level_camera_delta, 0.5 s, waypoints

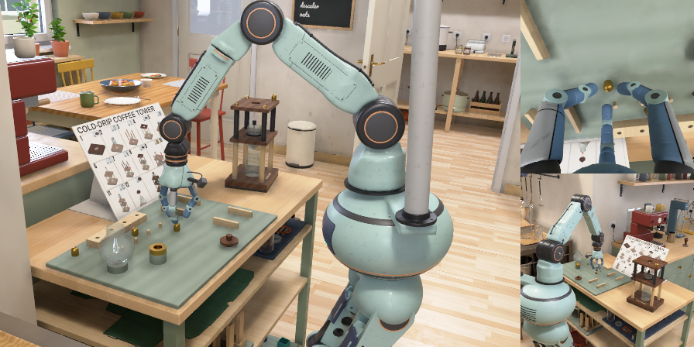R -204 597 1328, 1 100 0, -90 1 -44, 34, tips 0 -25 147, 22 13 147, -22 12 147. Base. Camera 657, 1 33 94, 100 -4 0

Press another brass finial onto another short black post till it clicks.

R500514500500500500499t500500500i500500500m500500500 B500500500
